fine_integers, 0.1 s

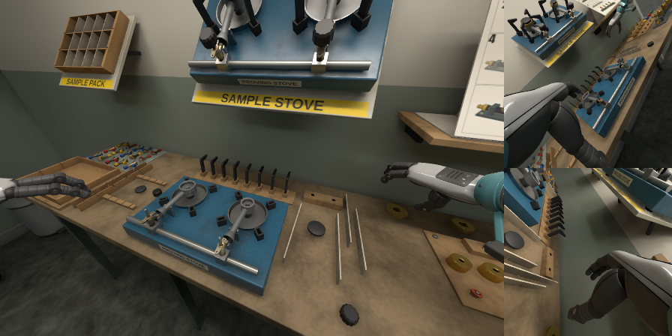R 523 -366 171, 54 -19 -82, 76 53 38, 70, tips 15 4 125, 21 90 126, 4 89 125. L 410 385 186, 18 -19 -96, -65 72 -26, 96, tips 16 36 106, 21 -130 107, 4 -130 108. Base. Head 0 33. Camera 211 0 439, 84 0 -54, 0 -100 0
52251,-36567,17084,12809,21932,1488,7032,1517,392,12462,2075,8953,12570,427,8895,12544,41027,38453,18603,-10861,28157,-3760,9600,1552,3635,10605,2122,-12966,10702,394,-13024,10799,0,0,0,3,5708

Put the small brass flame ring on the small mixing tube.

52934,-41990,17180,13894,20773,1613,7064,1524,401,12464,2075,9010,12568,434,8887,12539,41015,38435,18626,-10860,28158,-3748,9600,1500,3635,10663,2112,-12942,10706,398,-13042,10775,-4,-4,0,-18,5722
